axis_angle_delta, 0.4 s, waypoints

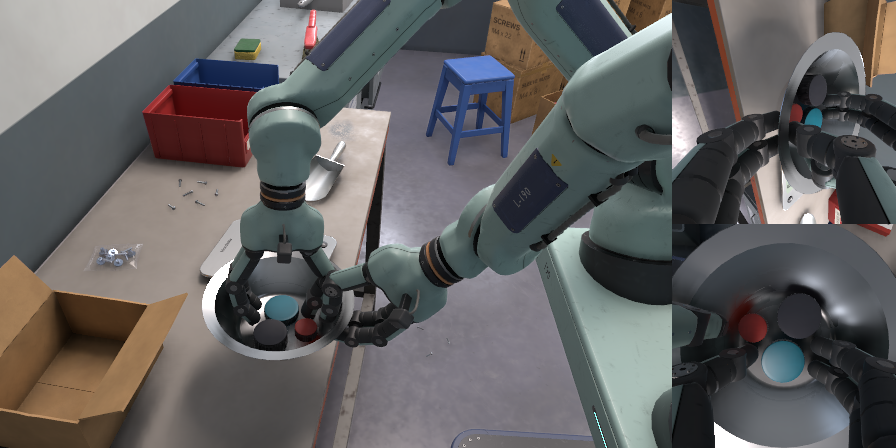R 620 -23 103, 5 15 -99, 99 11 7, 58, tips 0 -41 176, 15 40 178, -15 40 178. L 534 6 115, 68 -12 -73, 71 -13 69, 0, tips 0 12 176, 15 -9 177, -15 -8 178. Camera 503 532 707, 5 -78 -62, -100 -7 0

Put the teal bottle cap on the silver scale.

right position: 0.0 -0.1 0.0; gripper: 5.0; thumb: 0.0 0.5 0.0; index: 0.0 -0.5 0.0; middle: 0.0 -0.5 0.0
left position: 0.0 0.0 0.1; rotation: -0.17 -0.98 0.00 0.3; gripper: 0.0; thumb: 0.0 -2.4 -1.3; index: 0.0 2.0 -1.0; middle: 0.0 1.9 -0.9
